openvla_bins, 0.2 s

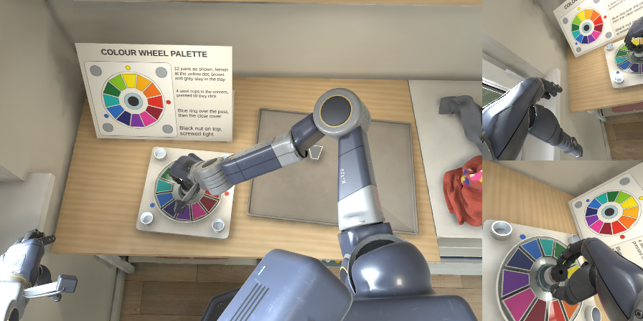R -148 66 1088, 1 42 91, -77 -58 27, 37, tips 15 21 125, 24 73 126, 6 73 125, -10 40 66, -22 40 59. L -375 211 778, 1 42 91, 33 86 -39, 96, tips 15 12 123, 21 -106 124, 4 -106 125, -13 -107 122, -28 -104 102. Base. Camera 1847, 0 -41 -91

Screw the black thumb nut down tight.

128 129 129 129 108 83 100 128 128 128 128 128 128 128 128 128 128 128 128 129 127 128 128 128 128 128 128 128 255 128 128 128 128 128 128 128 128 128 128 128 128 128 128 128 128 128 128
